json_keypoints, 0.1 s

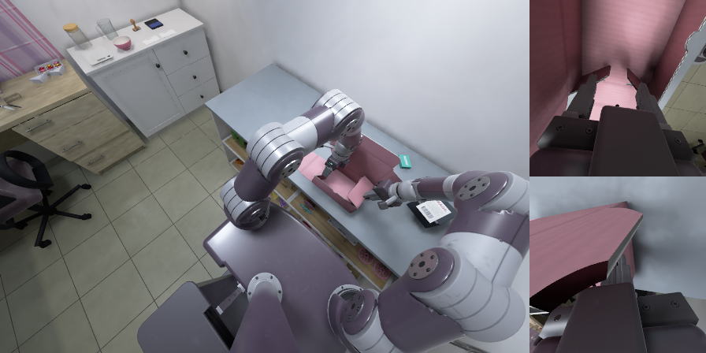R 481 -85 83, 0 35 -94, -1 -94 -35, 4. L 483 108 73, 1 0 -100, -100 0 -1, 63. Base. Camera -16 42 794, 32 32 -89, 70 -71 0
{"right": {"points": [481.2, -127.0, 195.6, 481.2, -74.1, 87.3, 481.0, -96.6, 78.9]}, "left": {"points": [481.6, 108.2, 192.6, 441.6, 107.9, 72.1, 524.4, 107.8, 73.1]}, "base": [0.0, 0.0, 0.000]}

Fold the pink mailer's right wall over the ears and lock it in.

{"right": {"points": [480.7, -102.9, 191.3, 479.6, -67.8, 75.7, 479.4, -94.4, 70.8]}, "left": {"points": [480.7, 109.2, 183.2, 438.4, 108.6, 63.3, 522.6, 108.5, 63.2]}}
